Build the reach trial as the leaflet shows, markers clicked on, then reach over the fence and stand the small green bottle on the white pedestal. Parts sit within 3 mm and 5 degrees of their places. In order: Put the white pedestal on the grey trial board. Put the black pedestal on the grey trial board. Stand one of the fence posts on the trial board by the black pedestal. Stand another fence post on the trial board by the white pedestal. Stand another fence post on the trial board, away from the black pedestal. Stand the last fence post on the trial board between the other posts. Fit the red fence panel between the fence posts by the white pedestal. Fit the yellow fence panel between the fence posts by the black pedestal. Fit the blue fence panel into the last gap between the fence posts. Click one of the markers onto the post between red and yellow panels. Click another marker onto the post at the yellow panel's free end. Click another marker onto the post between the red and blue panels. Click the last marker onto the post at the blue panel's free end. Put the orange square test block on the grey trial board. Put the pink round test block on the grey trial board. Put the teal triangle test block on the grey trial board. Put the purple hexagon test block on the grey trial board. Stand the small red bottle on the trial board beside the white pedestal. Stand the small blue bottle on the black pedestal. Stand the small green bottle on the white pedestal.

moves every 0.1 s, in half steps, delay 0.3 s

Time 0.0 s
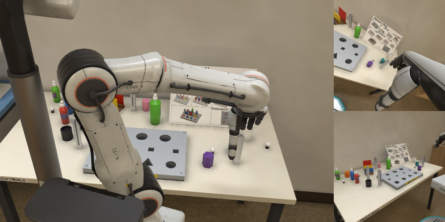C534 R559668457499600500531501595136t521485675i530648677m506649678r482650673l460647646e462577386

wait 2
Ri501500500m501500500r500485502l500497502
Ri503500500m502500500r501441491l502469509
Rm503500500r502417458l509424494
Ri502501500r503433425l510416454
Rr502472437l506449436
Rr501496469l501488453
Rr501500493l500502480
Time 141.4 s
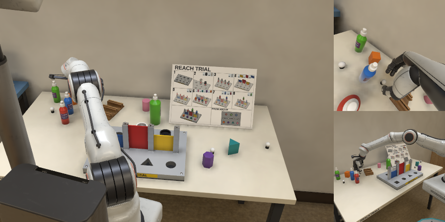C534 R399731608501600500510500600047t521532676i533600678m509600678r486557594l470555585e435634482

hold
R500496497
hold
R501496496
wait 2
R503506500501500501500t500502500i500498500m500498500
R504514498t500504500i500496500m500495500
R505524497500502503500t500504500i500496500
R504524498t500504500i500496500m500495500
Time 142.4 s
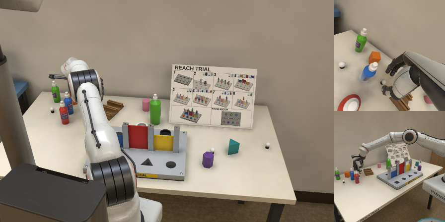C534 R399731608501600500510500600046t521532676i533600678m509600678r486557594l470555585e435634482

R501524499t500503500i500496500m500495500
R500518497t500503500i500496500m500495500
R500510497t500503500i500496500m500495500
R501504499t500504500i500496500m500495500
R501502499t500504500i500496500m500495500
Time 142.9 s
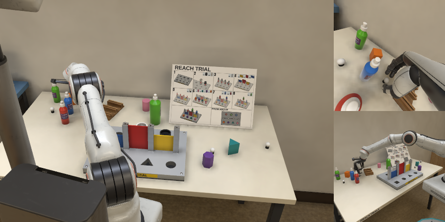C534 R399738608499600500510500599033t521538676i533593678m509592678r486557594l470555585e435637483

Rt500504500i500496500m500495500
Rt500504500i500496500m500495500
Rt500504500i500495500m500495500
Rt500504500i500495500m500495500
Rt500501500i500495500m500499500
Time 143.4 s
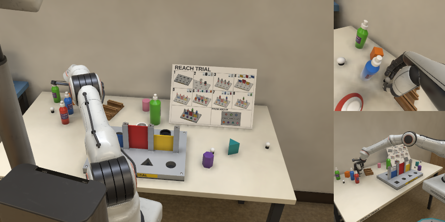C534 R399739608499600500510500599020t522544676i534587678m509584678r486557594l470555585e435638483

Rt500499500i500495500
Ri500495500
Rt500502500i500499500m500498500
Rt501515496i499496498m499493497r500500498l500501498
Rt502526492i498491496m499489495r500500496l501500496
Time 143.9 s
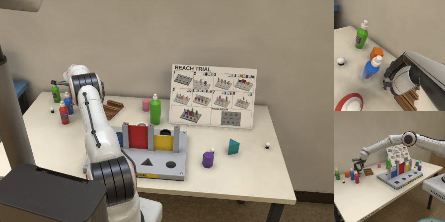C534 R399739608499600500510500599014t522545677i534580678m509581678r486557594l470555585e435638483

Rt502525491i498489495m499489494r500500496l501501496
Rt502524492m499488494r500500496l501501496
Ri497489496r500500496l501501496
R503496497r500501496
R503486497r500501496l500501497
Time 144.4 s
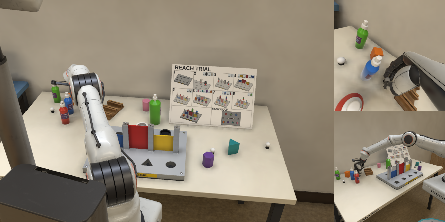C534 R399739608499600500510500599008t522549676i534578677m509580678r486557590l470556580e435638483

R507472493r500501496l500501497
R521458479
R540452461r499501497l500501497
R556450446500498500500
R566452435499496499500t501526491i497487495m500486494r499502498l500501498
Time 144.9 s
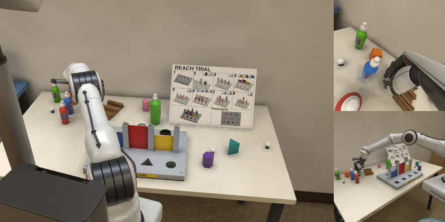C534 R400736607499600500510500599008t522549676i533578678m508580678r486558583l470558575e436636483

R571452429499496499500t502529489i497486494m500485493l500501499
R574456429497496500500t502532487i497484493m499483491r500502499
R574458429497494500500m499483491r500502499
R574458429i496485494
R574458429496496499500
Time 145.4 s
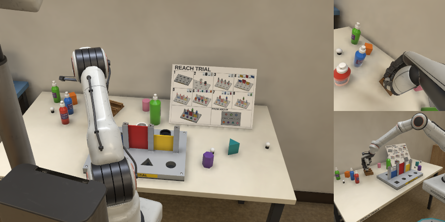C534 R418722590499600502507498600008t522550676i534578677m509579678r486560580l469559572e446606469

R574460429496494499500
R574462429
R574462429497496500500
R574462429499494499500
R574462429
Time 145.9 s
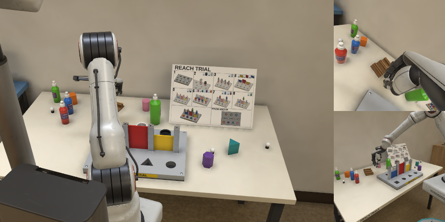C534 R436712574499600502503499600008t522550676i533578678m509580678r486561580l469560572e455592456

R574462429496496499500
R574460429496494499500
R574462429497494500500
R574462429497496500500
R575464428497496500500
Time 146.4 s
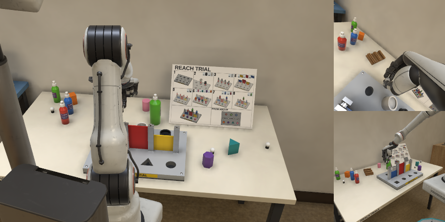C534 R456702555500600502499498600008t522550676i533578678m509579678r486561580l469560572e463580437

R574466429496494499500
R575470431
R574472432497496500500
R563482441
R548492455
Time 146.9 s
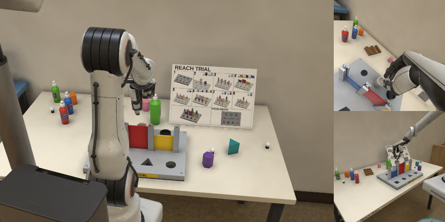C534 R475692536500600502494498600008t522550676i533578678m509579678r486561579l469560572e467575417

R530508473
R516516488
R507520495
R501516499t500525491i497488495m499486493r499501499
R500508500499500499500t500522493i498490496m499488494
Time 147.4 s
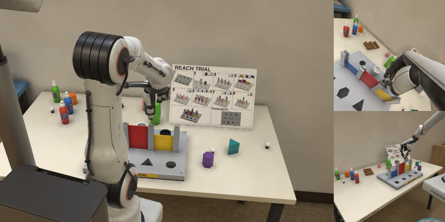C534 R488690524499600501493499600008t522550676i533578678m509579678r486561580l469560572e466574406

hold
hold
hold
hold
hold
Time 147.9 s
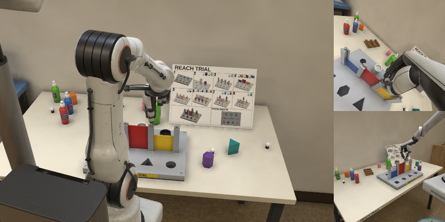C534 R488693524500600500493500600008t522549676i534578677m509580678r485562579l469560572e467574408

hold
R500500500
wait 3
R500500497501500501500
R497506497504500501500
R497510497506500503500
R499510499
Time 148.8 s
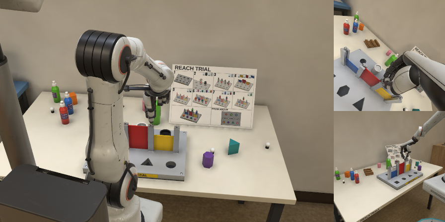C534 R488693524500600500493500600008t522549676i534578677m509580678r485562579l469560572e467574408

R501510499
R500510497
R500510497
R501510499
R500510500
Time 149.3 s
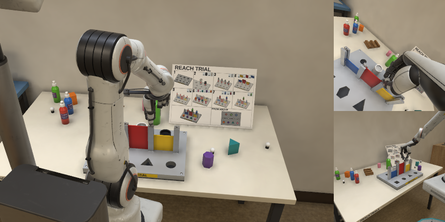C534 R488696524498600503493497600008t522549676i534578677m509580678r485562579l469560572e467574409

R500510500
R500512497t500526490i497489496m499486493
R500512497t501529488i497487495m499485492
Rt501532487i497486494m498483491
hold
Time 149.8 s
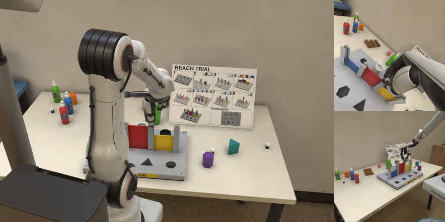C534 R488698524498600503493497600008t522549676i534578677m509580678r485562579l469560572e468574411

Rm499483492
R500500500500500500500
hold
hold
hold
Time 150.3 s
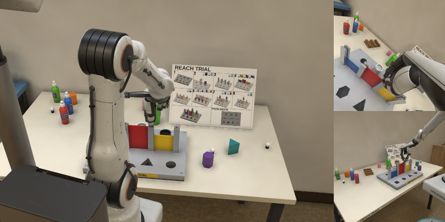C534 R488698524498600503493497600007t521550676i534577677m508579677r485562579l469560572e468574411

R501498499
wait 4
R499502499t501518494i498493497m499490495
R500508497t500502500i500499500m500499500
R500510497t500499500i500501500m500501500
R500510497t500499500i500501500m500502500
Rt500499500i500502500m500502500
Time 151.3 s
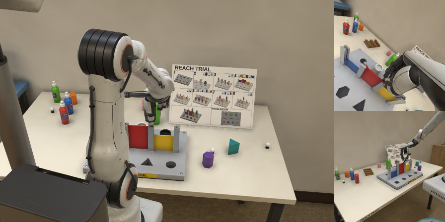C534 R488698524498600503493497600007t521550676i534577677m508580678r485562579l469560572e468574411

R500508497t500498499i500503500m500503500
Rt500493500i501511500m501510500r500499502l500499502
Rt500486500i500517500m501517500r500497509l501497508
Rt500486500i499518500m500516500r500498506l501498505
Rt500493500i498510501m500508500r501496506l501498508
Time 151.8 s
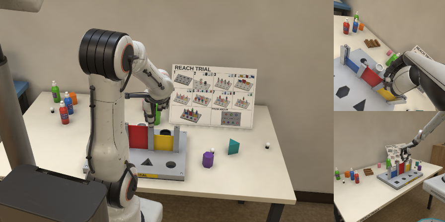C534 R488699524498600503493497600015t521546676i535580677m508583678r485562579l469560572e468574411

Rt500499500i499504501r501497505l501499506
Rl501498504
Rr500500503l501500502
Rr500501502
hold
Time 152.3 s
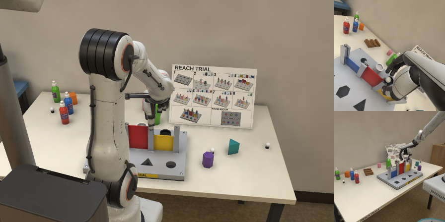C534 R488700524498600503493497600047t521532676i534600678m509601678r486556589l469556582e468574411

Rr499501502
R500494497
R500482497r500500501
R501474499
R503468500
R516470501
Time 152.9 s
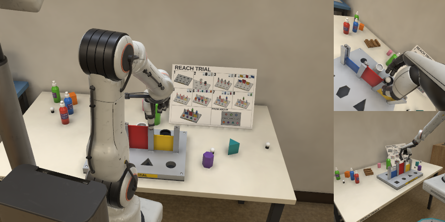C534 R487699524498600503493497600047t521532676i534600678m509601678r486557594l470556584e468574411

R544480505
R573492506497502500500
R592504508497504500500
R601510510500506500500
R607516510500508500500
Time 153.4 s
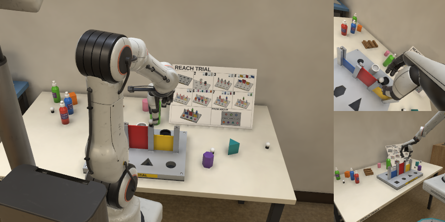C534 R494692525499600503493497600047t521532676i534600678m509601678r486557594l470556584e467574409

R605518508499508499500
R602518508500508497500
R604518510500510497500
R604520510500510497500
R604522510500510497500
